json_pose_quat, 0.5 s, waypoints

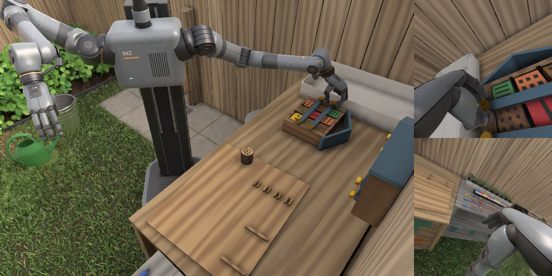R 451 -262 354, 0 1 -100, 94 34 1, 96, tips 17 -13 122, 29 106 123, 6 107 125, -18 107 121. L 97 815 99, 1 -1 -100, -45 -89 1, 26, tips 17 -25 123, 25 -68 125, 6 -67 125, -14 -43 57. Base. Camera 1196 233 946, -73 -1 -68, 3 100 -5
{"right": {"position": [0.451, -0.262, 0.354], "rotation": [0.001, -0.576, -0.817, -0.004], "gripper": 0.096, "thumb": [0.017, -0.013, 0.122], "index": [0.029, 0.106, 0.123], "middle": [0.006, 0.107, 0.125], "ring": [-0.018, 0.107, 0.121]}, "left": {"position": [0.097, 0.815, 0.099], "rotation": [0.005, 0.973, -0.233, 0.006], "gripper": 0.026, "thumb": [0.017, -0.025, 0.123], "index": [0.025, -0.068, 0.125], "middle": [0.006, -0.067, 0.125], "ring": [-0.014, -0.043, 0.057]}, "base": [0.000, 0.000, 0.000]}

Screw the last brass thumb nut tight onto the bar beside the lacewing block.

{"right": {"position": [0.451, -0.261, 0.354]}, "left": {"position": [0.096, 0.818, 0.098], "rotation": [0.005, 1.000, -0.025, 0.005], "gripper": 0.033, "thumb": [0.017, -0.021, 0.124], "index": [0.026, -0.071, 0.125], "middle": [0.006, -0.072, 0.125], "ring": [-0.013, -0.040, 0.066]}}
